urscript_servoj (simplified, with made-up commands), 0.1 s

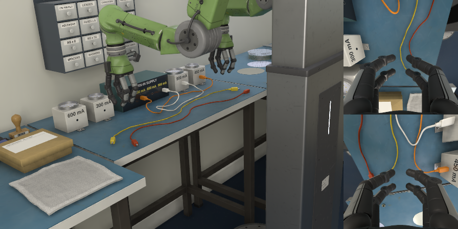R joints 19 -36 73 50 33 -105 26, 397 -301 846, 0 1 -100, 98 -19 0, 23, tips 19 -19 146, 18 19 147, -18 19 147, -18 -20 147. L joints 7 -16 25 94 134 131 125, 402 229 864, 0 -2 -100, -100 3 0, 22, tips 19 19 146, 18 -19 146, -18 -20 147, -18 20 147. Torso joints 814. Base. Camera -578 1012 1248, 66 -67 -34, -73 -68 -7
right: servoj([0.3237, -0.6355, 1.2808, 0.8651, 0.5844, -1.8281, 0.4451])
right: rq_move(209)
right: set_thumb([0.019, -0.019, 0.146])
right: set_index([0.018, 0.019, 0.147])
right: set_middle([-0.018, 0.019, 0.147])
right: set_ring([-0.018, -0.020, 0.147])
left: servoj([0.1137, -0.2723, 0.4373, 1.6461, 2.3317, 2.2825, 2.1742])
left: rq_move(211)
left: set_thumb([0.019, 0.019, 0.146])
left: set_index([0.018, -0.019, 0.146])
left: set_middle([-0.018, -0.020, 0.147])
left: set_ring([-0.018, 0.020, 0.147])
set_torso([0.814])
set_base([0.000, 0.000, 0.0000])

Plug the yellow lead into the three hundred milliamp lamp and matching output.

right: servoj([0.3220, -0.6848, 1.3094, 0.8659, 0.5639, -1.8023, 0.6707])
right: rq_move(210)
right: set_index([0.018, 0.019, 0.146])
right: set_middle([-0.018, 0.020, 0.147])
right: set_ring([-0.018, -0.019, 0.146])
left: servoj([0.1909, -0.2851, 0.4116, 1.6787, 2.3369, 2.2626, 2.3262])
left: rq_move(209)
left: set_ring([-0.018, 0.019, 0.147])
